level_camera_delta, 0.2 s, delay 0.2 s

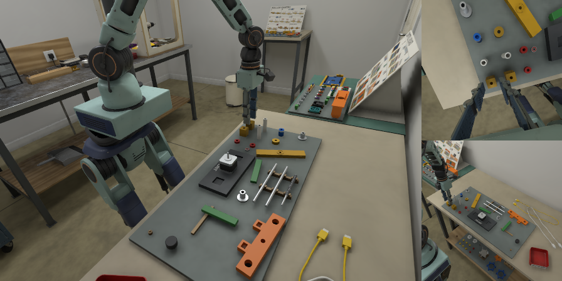R 120 410 806, 0 100 -1, -55 0 -83, 40. Base. Camera 475, -4 53 84, 100 7 0

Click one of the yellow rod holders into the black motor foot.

R501514499500499500500 B500500500
